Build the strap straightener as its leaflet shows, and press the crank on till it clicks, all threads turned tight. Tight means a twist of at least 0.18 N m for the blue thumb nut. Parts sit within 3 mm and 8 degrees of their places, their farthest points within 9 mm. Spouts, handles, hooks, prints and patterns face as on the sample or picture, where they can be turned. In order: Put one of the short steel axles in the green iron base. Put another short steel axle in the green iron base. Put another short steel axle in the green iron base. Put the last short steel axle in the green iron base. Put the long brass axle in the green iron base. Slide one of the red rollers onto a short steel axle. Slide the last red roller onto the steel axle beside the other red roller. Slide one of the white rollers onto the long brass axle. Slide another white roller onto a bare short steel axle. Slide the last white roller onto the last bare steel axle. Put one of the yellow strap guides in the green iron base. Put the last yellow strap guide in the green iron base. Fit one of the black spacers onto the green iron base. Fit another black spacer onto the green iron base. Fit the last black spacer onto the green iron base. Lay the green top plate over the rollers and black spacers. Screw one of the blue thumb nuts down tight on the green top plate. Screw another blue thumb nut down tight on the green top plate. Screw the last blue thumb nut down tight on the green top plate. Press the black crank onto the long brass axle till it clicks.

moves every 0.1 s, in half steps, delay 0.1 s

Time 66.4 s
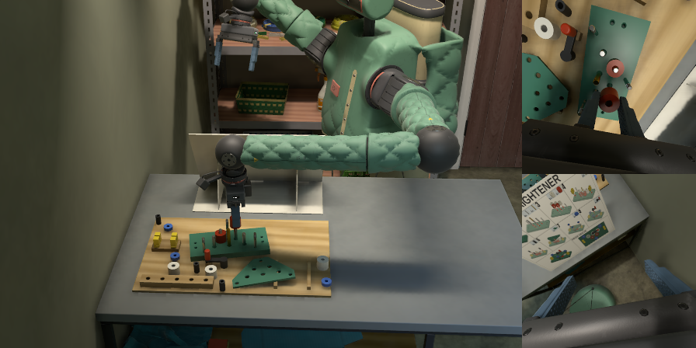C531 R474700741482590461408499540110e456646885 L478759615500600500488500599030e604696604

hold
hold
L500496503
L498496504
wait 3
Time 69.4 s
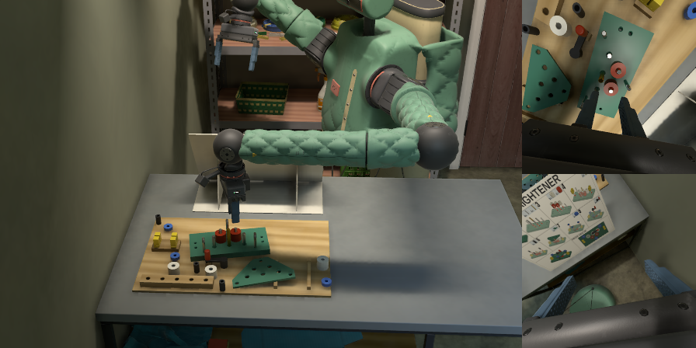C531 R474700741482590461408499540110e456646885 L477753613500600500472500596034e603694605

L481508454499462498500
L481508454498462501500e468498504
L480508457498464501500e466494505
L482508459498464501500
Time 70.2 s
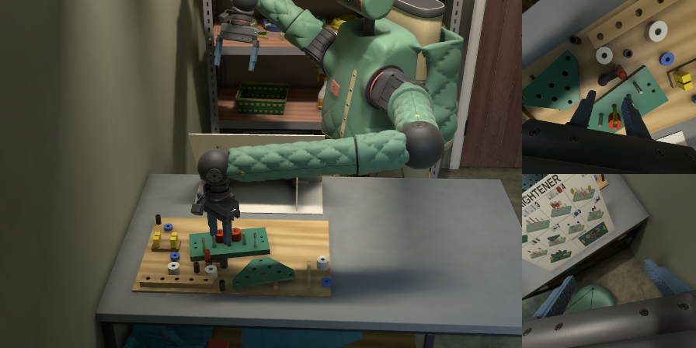C531 R474700741482590461408499540110e456646885 L469758594500600501427500568043e595694605

L482510459498464501500
L483514460500464500500e458502507
L484520462500464500500
L488522471498468501500
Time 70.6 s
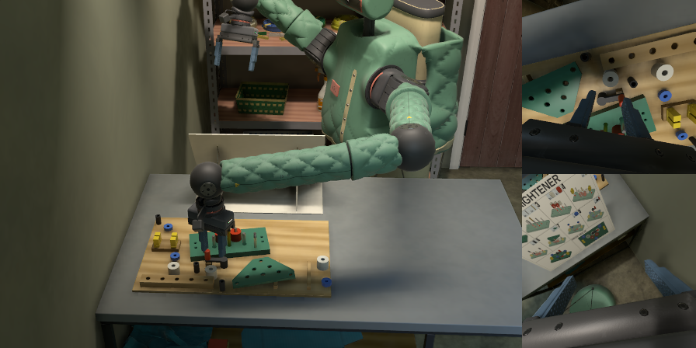C531 R474700741482590461408499540110e456646885 L464762585500600500411500546043e589695606

L495524484497474500500
L498516497500482500500
L500508503500490500500
L501502504
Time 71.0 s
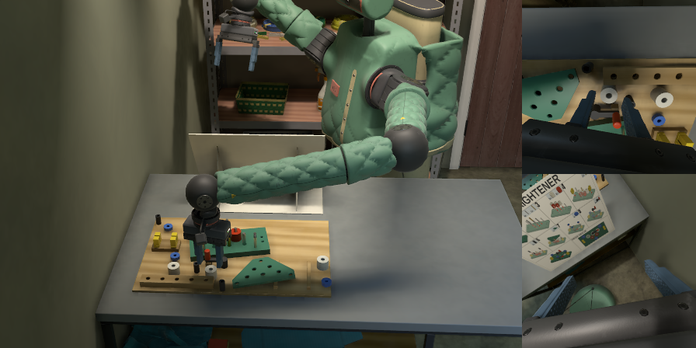C531 R474700741482590461408499540110e456646885 L463767581500600501404500527043e586696606

L502498503498498501500
hold
L501496502500500500500
hold
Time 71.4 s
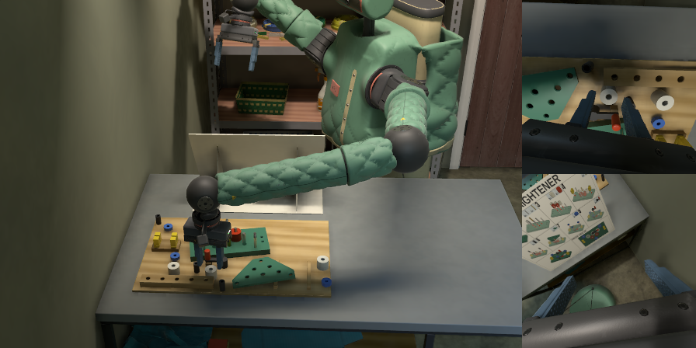C531 R474700741482590461408499540110e456646885 L463768581500600500403500526043e587696606

hold
L500510503
L501526502
L502530503
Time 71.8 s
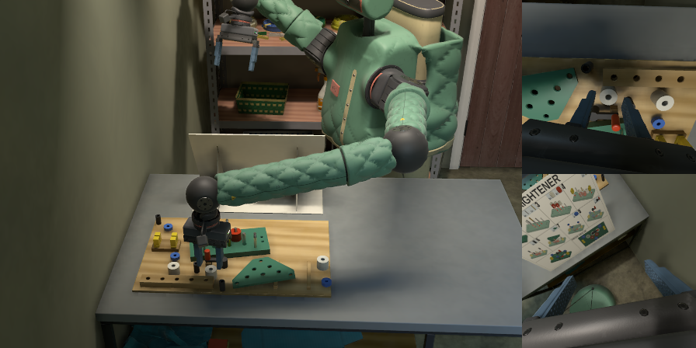C531 R474700741482590461408499540110e456646885 L462769581500600500404500526043e586698606

L502522503
L500510503
L501504502
hold
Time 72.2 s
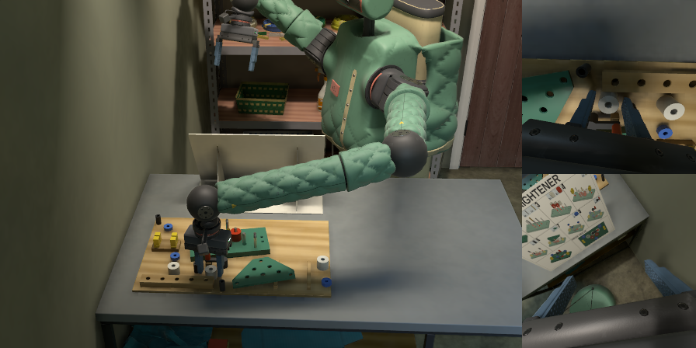C531 R474700741482590461408499540110e456646885 L462774581500600500404500526043e586699606

hold
L501494502500500500484
hold
L500496503
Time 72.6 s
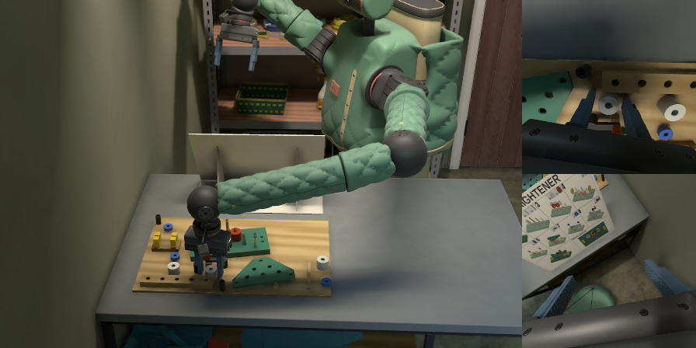C531 R474700741482590461408499540110e456646885 L463774581500600500404500526031e586699606

Le481498504
L501492504
L502474503500500500496
L502454503500498500500
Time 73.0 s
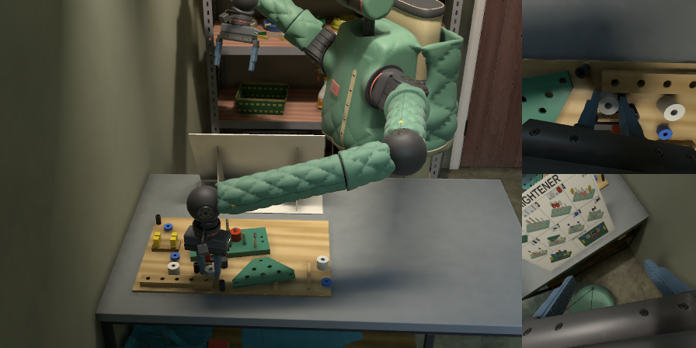C531 R474700741482590461408499540110e456646885 L462774581500600500404500526030e585698606

L502438503500490500500
L504432509500484500500e490478507
L512436533500478500500
L523446560499476498500
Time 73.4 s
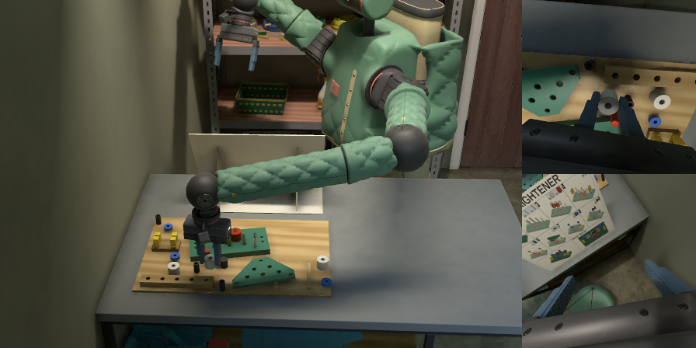C531 R474700741482590461408499540110e456646885 L463762582500600500402500519030e588693607

L534456582499472498500
L538462591500470500500e533480500
L536472588500472500500
L532478579500476500500
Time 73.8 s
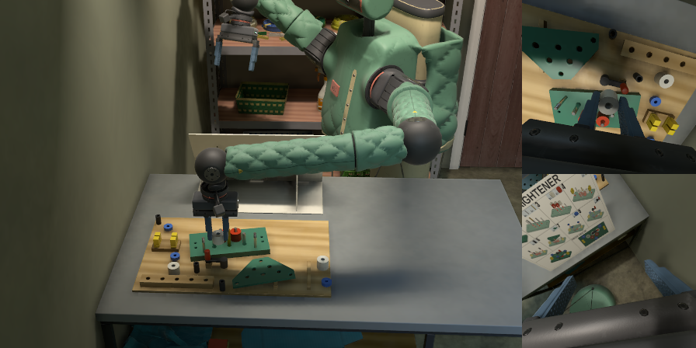C531 R474700741482590461408499540110e456646885 L469755596500600500400500501030e595690606

L521492554502484499500
L512502533502490499500
L505506514
L504504505500498500500
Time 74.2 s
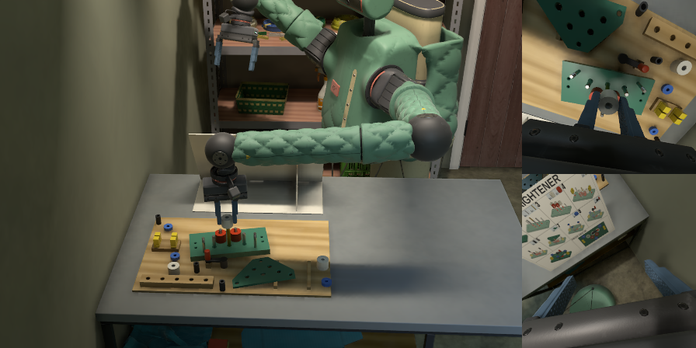C531 R474700741482590461408499540110e456646885 L473753608501600500401501488030e600689606

hold
hold
hold
hold
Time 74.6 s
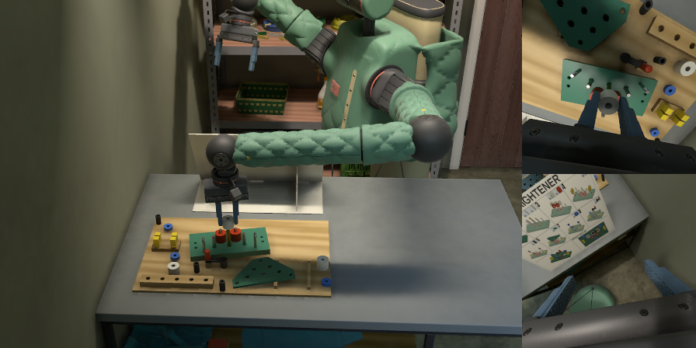C531 R474700741482590461408499540110e456646885 L474754608501600500401500488030e600689606

L500502503
L501508502
L501514502
L501520502
L500532503
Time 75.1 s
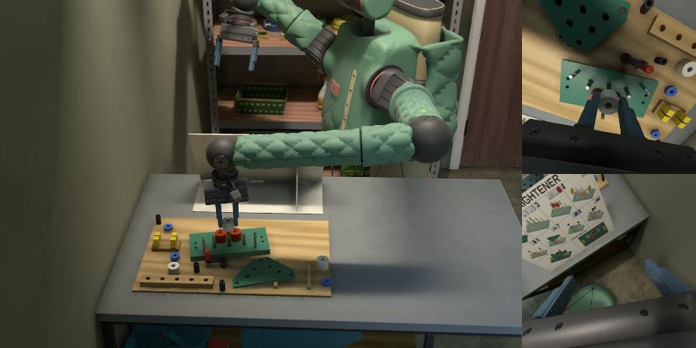C531 R474700741482590461408499540110e456646885 L473756608501600500401501488030e600690606

L502542503e486512498
L502548503e486514498
L501546502e483516498
L501536502e483516498
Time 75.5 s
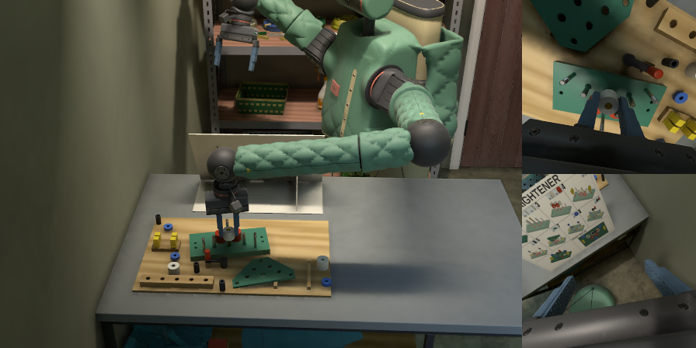C531 R474700741482590461408499540110e456646885 L473765608500600500401500488030e599692605

L500518503e484510499
L500504503e486504501
hold
hold
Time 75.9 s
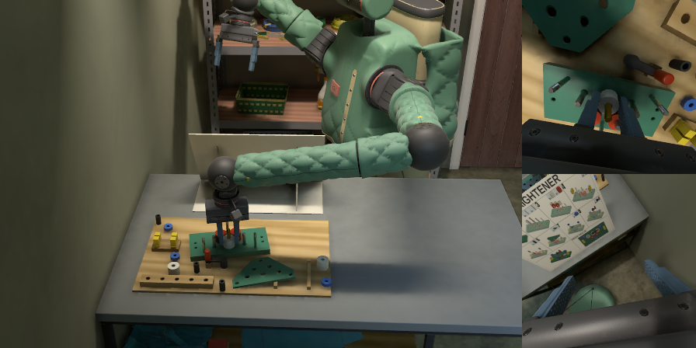C531 R474700741482590461408499540110e456646885 L473770608500600500401500488030e598694605

hold
L501498502500500500510
L502498503500500500504
L502494503
L501476502
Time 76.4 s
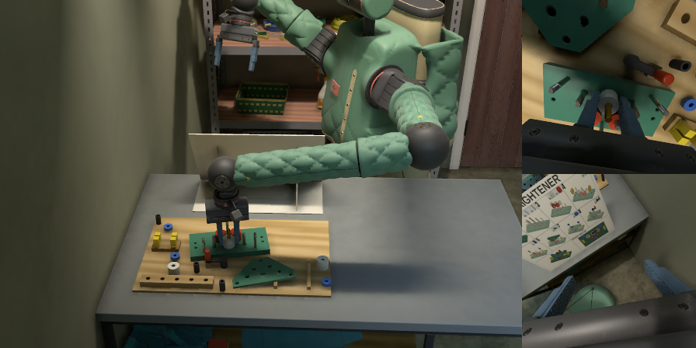C531 R474700741482590461408499540110e456646885 L473770608500600500401500488040e598694605

L501450502500506500500
L500432503498518501500
L502428503498530501500e494482505
L513438500500534500500e502486503
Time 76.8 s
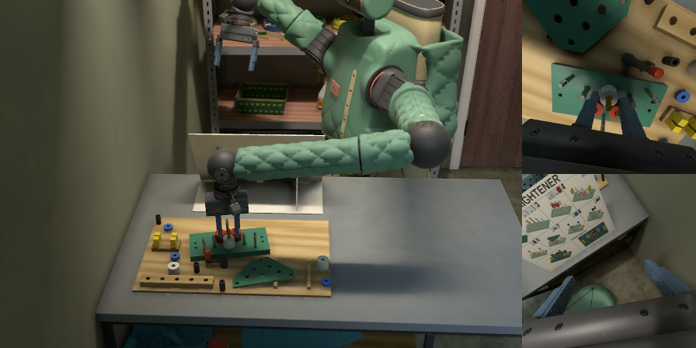C531 R474700741482590461408499540110e456646885 L473763608500600500400500493034e599693605

L528454494500534500511e513494500
L546480488500534500500
L562496483500536500500
L571506482500538500500
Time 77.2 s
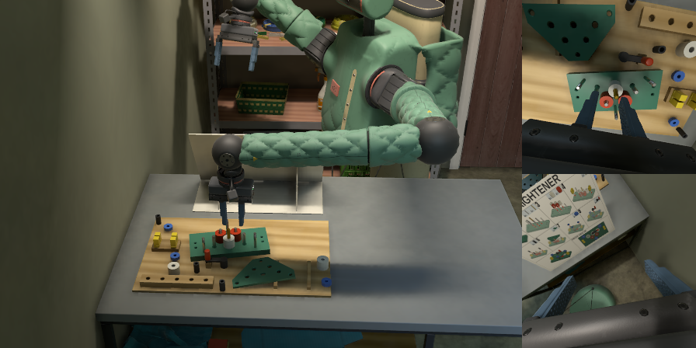C531 R474700741482590461408499540110e456646885 L478754606500600500402500517034e605691605

L571508482500538500500
L568510484499538498500
L570512483499538498500e553528498
L568512484500538500500e553524500
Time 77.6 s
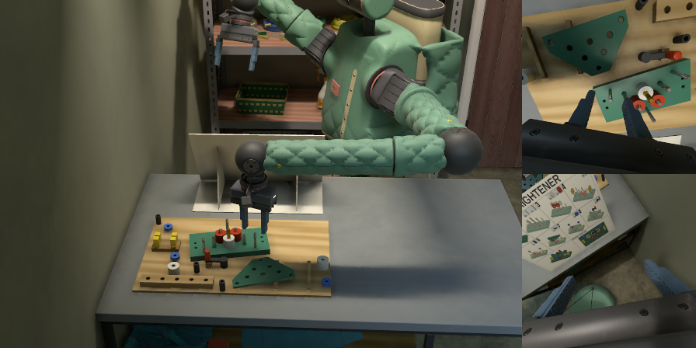C531 R474700741482590461408499540110e456646886 L494756602500600499412500547045e623699604

L571512482500540500500
L571510482500540500500
L570510483502538499500
L570510483500538497500
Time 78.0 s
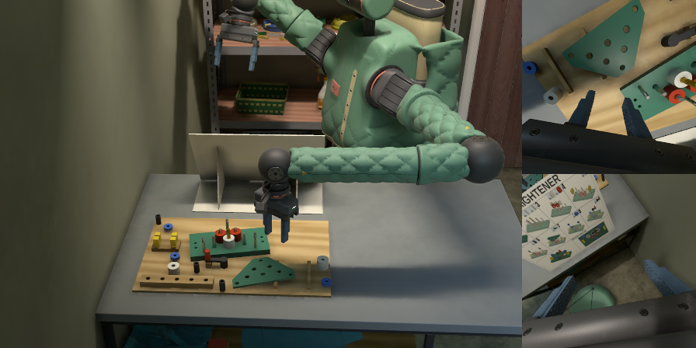C531 R474700741482590461408499540110e456646885 L509760597499600500428500570045e637707605

L567512482499538498500
L570512483500538500500
L570512483500538500500
L567512482500538500500
